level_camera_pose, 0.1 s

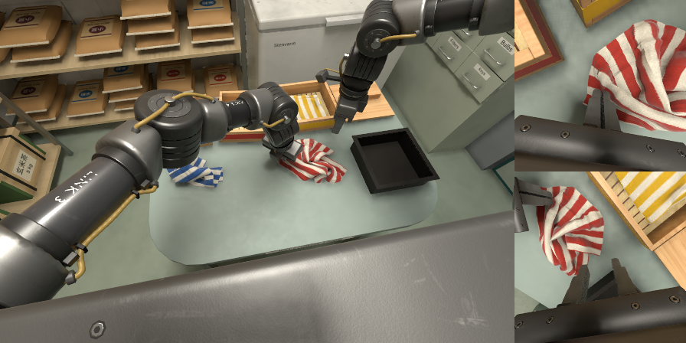R 237 542 466, 0 100 0, 34 0 94, 36. L 86 657 427, 14 97 22, 83 0 -55, 2. Camera 673, 0 87 49, 100 0 0
R559635367500600500534500594036 L521664357514597522583500445002

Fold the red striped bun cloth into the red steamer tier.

R559636367 L521664357514597521584500445000
